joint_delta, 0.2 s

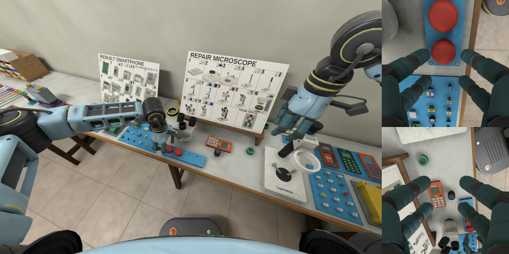R joints 115 72 -89 124 -70 106 85, 364 -270 1081, 0 0 -100, -86 51 0, 32, tips 19 -24 131, 19 24 131, -19 24 131, -19 -24 131. L joints 86 40 -98 109 -99 79 -130, 442 112 870, 5 -2 -100, -94 34 -6, 34, tips 19 25 131, 19 -25 131, -19 -25 131, -19 25 131. Torso joints 673. Base. Head 0 50. Camera 131 -1 1368, 64 0 -77, 0 -100 0

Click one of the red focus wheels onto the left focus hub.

Rt500500500i500500500m500500500r500500500 L496499497499494495501501t500500500i500500500m500500500r500500500 B500500500 E499500
